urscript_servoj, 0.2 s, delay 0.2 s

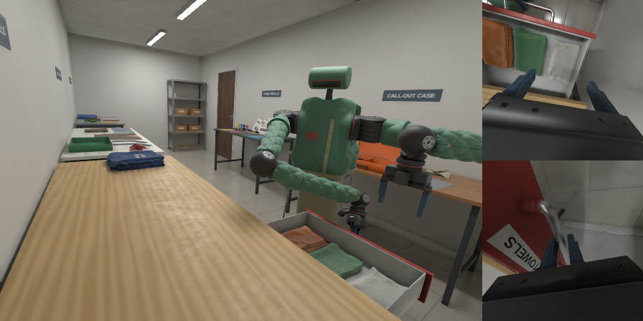R joints 75 -6 -118 115 36 -94 65, 436 253 696, 57 5 -82, -76 40 -50, 20. L joints 83 67 -79 122 89 -95 26, 644 346 986, 0 0 -100, 47 88 0, 100. Torso joints 633. Base. Camera 1466 208 1264, -86 -45 -24, -48 88 6
servoj([1.3123, -0.1092, -2.0648, 2.0078, 0.6243, -1.6429, 1.1363]) # right
rq_move(208) # right
servoj([1.4449, 1.1666, -1.3835, 2.1239, 1.5560, -1.6502, 0.4617]) # left
rq_move(24) # left
set_torso([0.633])
set_base([0.000, 0.000, 0.0000])

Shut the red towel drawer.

servoj([1.3156, -0.1036, -2.0625, 2.0065, 0.6252, -1.6374, 1.1302]) # right
rq_move(254) # right
